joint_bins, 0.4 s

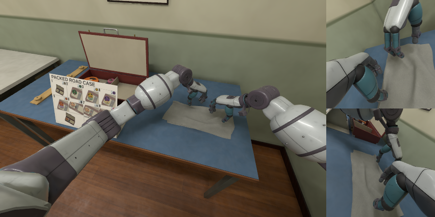R joints 64 47 -50 104 64 -60 -5, 716 -167 94, 2 1 -100, 68 74 2, 60, tips 21 18 153, 30 99 155, 5 99 155. L joints 69 19 -48 81 54 -67 -14, 811 -36 75, 1 -1 -100, -58 82 -1, 60, tips 21 -18 153, 30 -98 155, 6 -98 155. Torso joints 494. Base. Head 15 48. Camera 183 20 659, 65 17 -74, 25 -97 0

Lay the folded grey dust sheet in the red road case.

134 120 121 125 161 118 71 129 128 128 128 128 128 128 128 128 128 139 119 126 103 168 117 60 129 128 128 128 128 128 128 128 128 128 128 128 128 128 128 128
